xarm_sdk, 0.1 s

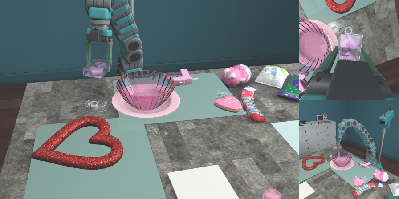R 275 -466 890, 7 -24 -97, -95 -30 0, 67. Camera 1049 -1267 1393, -49 72 -50, 82 57 1
arm.set_servo_cartesian([274.8, -466.4, 890.4, 179.9, -14.7, -72.4])
arm.set_gripper_position(715)

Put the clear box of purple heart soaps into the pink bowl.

arm.set_servo_cartesian([328.9, -441.0, 893.3, 180.5, -15.6, -70.0])
arm.set_gripper_position(661)
